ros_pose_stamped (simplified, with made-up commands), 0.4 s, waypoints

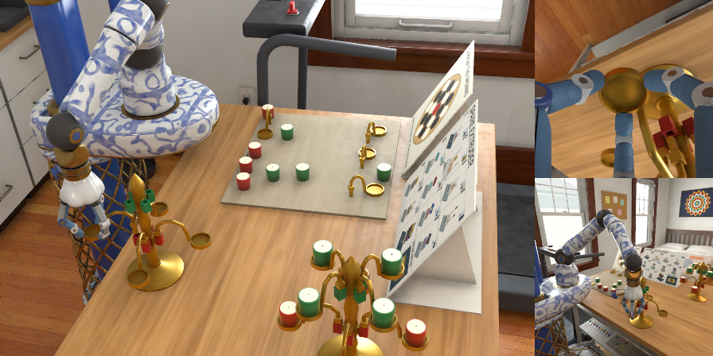R 118 -477 129, 0 -1 -100, 83 55 0, 40, tips 0 -28 146, 24 14 146, -25 15 146. Base. Camera 832 -1457 1050, -24 78 -58, 97 25 -6
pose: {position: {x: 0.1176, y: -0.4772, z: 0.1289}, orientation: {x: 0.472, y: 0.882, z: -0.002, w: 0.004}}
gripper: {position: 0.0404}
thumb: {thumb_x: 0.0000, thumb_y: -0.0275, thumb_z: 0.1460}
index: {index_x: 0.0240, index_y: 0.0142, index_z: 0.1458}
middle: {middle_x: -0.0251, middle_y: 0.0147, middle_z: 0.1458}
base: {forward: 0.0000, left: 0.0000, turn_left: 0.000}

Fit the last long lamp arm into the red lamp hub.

pose: {position: {x: 0.1180, y: -0.4767, z: 0.1212}, orientation: {x: 0.472, y: 0.882, z: -0.002, w: 0.005}}
gripper: {position: 0.0257}
thumb: {thumb_x: 0.0000, thumb_y: -0.0095, thumb_z: 0.1390}
index: {index_x: 0.0027, index_y: 0.0016, index_z: 0.1349}
middle: {middle_x: -0.0037, middle_y: 0.0020, middle_z: 0.1356}
base: {forward: 0.0003, left: 0.0001, turn_left: 0.000}
